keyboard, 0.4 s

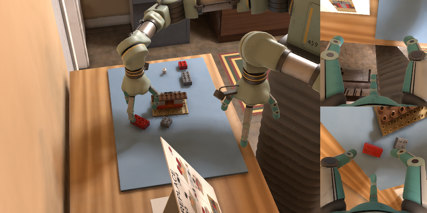R -113 976 1066, 0 100 0, 66 0 -75, 88, tips 0 -52 147, 45 26 147, -45 26 147. L 206 822 835, 0 100 0, -69 0 72, 142, tips 0 82 147, 71 -41 147, -71 -41 147. Base. Camera 1066, -3 67 74, 100 4 0

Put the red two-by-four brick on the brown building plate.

R> a10 f24 s8 e13
